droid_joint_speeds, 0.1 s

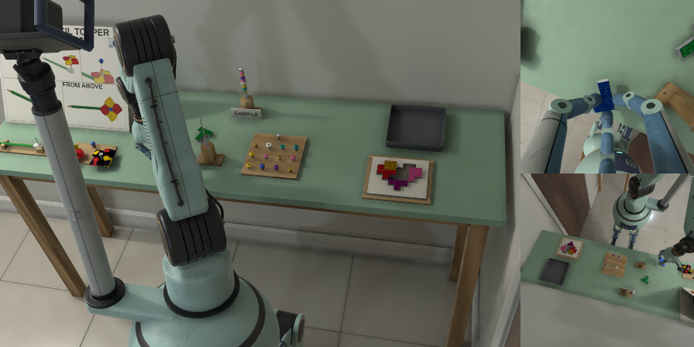R joints -36 18 117 -11 36 135, 322 254 49, 0 1 -100, -1 -100 -1, 20, tips 0 -17 146, 15 9 146, -16 10 146. Torso joints 155. Base. Camera -732 -447 1239, 63 25 -73, 24 -96 -12

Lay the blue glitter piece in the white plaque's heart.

[0.12, -0.76, 0.57, -0.01, -0.41, -0.51, 0.87, 0.000, 0.000, 0.000, 0.000, 0.000, 0.000, 0.000, 0.000, 0.000, 0.000, 0.000, 0.000, 0.00]
